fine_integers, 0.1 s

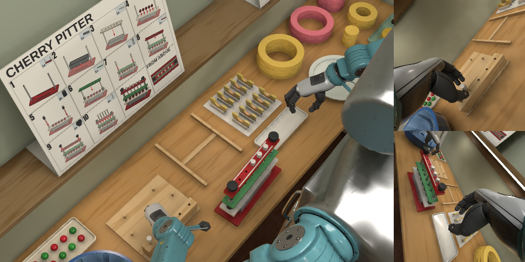R 324 -308 202, 6 5 -100, 78 62 7, 37, tips 15 21 124, 24 73 125, 7 73 125. L 420 205 93, 7 -2 -100, -96 28 -7, 24, tips 15 -27 124, 24 -67 125, 6 -66 125. Base. Camera -44 588 1383, 38 -44 -82, -76 -65 0
32354,-30800,20225,13611,27980,1056,3740,1519,2056,12389,2358,7270,12532,657,7322,12478,42038,20453,9305,-18624,24785,-907,2392,1524,-2737,12447,2366,-6652,12545,642,-6606,12528,0,0,0

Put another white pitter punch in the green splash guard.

32350,-30800,20227,13610,27980,1057,3695,1537,2064,12391,2405,7265,12530,649,7276,12473,42037,20452,9105,-18517,24868,-910,2434,1542,-2719,12397,2373,-6669,12560,645,-6600,12531,0,1,-1
